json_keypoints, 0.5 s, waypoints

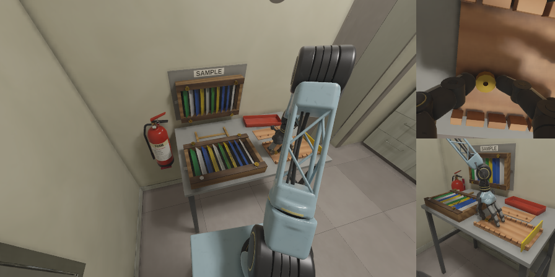R 613 -353 26, 1 -3 -100, 22 -98 3, 25, tips 0 -25 176, 30 95 176, 0 23 179, -30 95 176. Base. Camera 21 191 796, 71 -10 -70, -15 -99 0
{"arm": {"points": [611.7, -349.8, 146.0, 607.9, -331.2, 25.4, 617.6, -374.9, 26.7], "thumb": [0.0, -25.2, 175.7], "index": [30.3, 94.9, 176.4], "middle": [0.0, 22.8, 178.8], "ring": [-30.3, 94.9, 176.4]}, "base": [0.0, 0.0, 0.000]}

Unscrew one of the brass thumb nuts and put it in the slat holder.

{"arm": {"points": [611.9, -350.0, 160.5, 606.5, -324.2, 39.7, 619.4, -382.2, 41.3], "thumb": [0.0, -32.1, 175.8], "index": [30.3, 115.4, 164.1], "middle": [0.0, 30.0, 177.9], "ring": [-30.3, 115.4, 164.1]}}
